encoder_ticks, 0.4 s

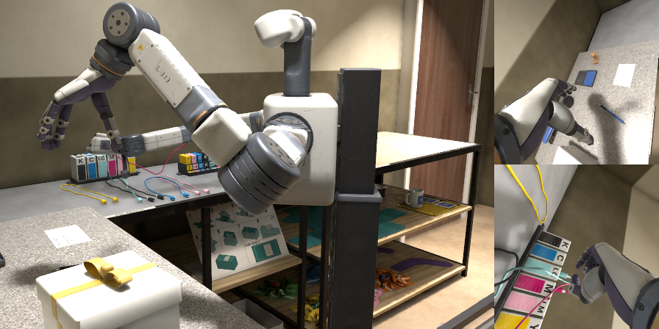R joints 77 41 -86 76 -5 -65 19, 777 -392 130, 39 -89 -23, 92 37 13, 5, tips 18 33 106, 18 62 108, 6 43 74, -10 41 66, -21 39 59. L joints 98 88 -53 108 91 -98 20, 421 460 315, 0 0 -100, -100 0 0, 96, tips 15 12 123, 21 -106 124, 4 -106 125, -13 -107 122, -28 -104 102. Torso joints 576. Base. Camera 38 1239 458, 11 -97 -22, -99 -12 0
2926,2509,1066,2913,1991,1313,2265,5,18,33,106,18,62,108,6,43,74,-10,41,66,-21,39,59,3160,3045,1443,3274,3086,937,2275,96,15,12,123,21,-106,124,4,-106,125,-13,-107,122,-28,-104,102,576,0,0,2048

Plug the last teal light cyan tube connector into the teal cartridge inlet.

2949,2599,1146,3121,2336,1282,2225,5,18,32,106,18,62,108,6,43,74,-10,41,65,-22,39,60,3160,3044,1444,3273,3085,937,2274,96,15,12,123,21,-106,124,4,-106,125,-13,-107,122,-28,-104,102,575,0,0,2048
